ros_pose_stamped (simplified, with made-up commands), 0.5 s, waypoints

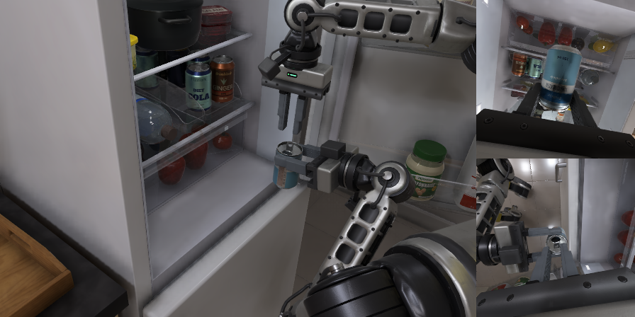R 455 82 135, -1 0 -100, 77 64 0, 18. L 463 70 60, 86 47 -17, -48 88 0, 49. Camera -142 452 521, 76 -34 -56, -38 -92 5
right_pose: {position: {x: 0.4548, y: 0.0825, z: 0.1349}, orientation: {x: -0.427, y: -0.904, z: -0.001, w: 0.003}}
right_gripper: {position: 0.0180}
left_pose: {position: {x: 0.4631, y: 0.0703, z: 0.0603}, orientation: {x: -0.189, y: 0.743, z: 0.159, w: 0.623}}
left_gripper: {position: 0.0493}

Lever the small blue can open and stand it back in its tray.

right_pose: {position: {x: 0.4574, y: 0.0537, z: 0.1581}, orientation: {x: -0.427, y: -0.904, z: -0.001, w: 0.003}}
left_pose: {position: {x: 0.4706, y: 0.0742, z: 0.0627}, orientation: {x: -0.189, y: 0.742, z: 0.159, w: 0.623}}
left_gripper: {position: 0.0473}
